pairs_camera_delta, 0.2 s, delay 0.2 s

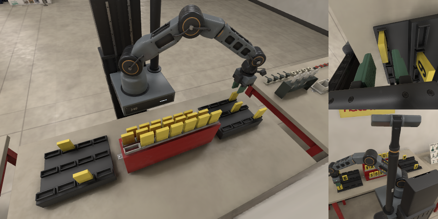R 399 -114 862, -6 65 76, 39 71 -58, 32. Base. Camera 658, 6 -65 -76

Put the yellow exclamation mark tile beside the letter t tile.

position x=-1 y=+10 z=+11 rotation rx=+0.1 ry=+0.1 rz=-0.1
